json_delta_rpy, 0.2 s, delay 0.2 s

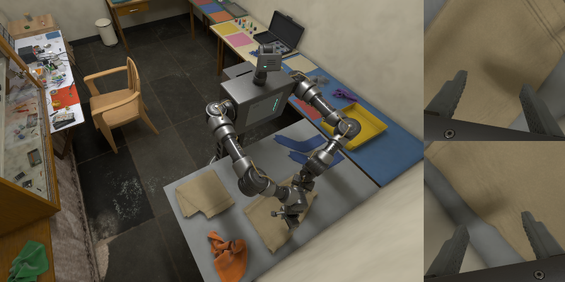R 640 -131 862, 21 0 -98, -94 26 -21, 66. L 524 60 863, 10 0 -100, 85 51 8, 66. Base. Camera 657 -618 2038, -49 28 -83, 49 87 1

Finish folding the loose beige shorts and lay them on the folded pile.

{"right": {"position": {"x": 1.3, "y": 4.5, "z": 1.7}, "rotation": {"roll": -1.6, "pitch": -0.3, "yaw": 7.2}}, "left": {"position": {"x": -7.7, "y": -8.8, "z": 1.4}, "rotation": {"roll": 0.9, "pitch": -0.2, "yaw": -8.0}}}
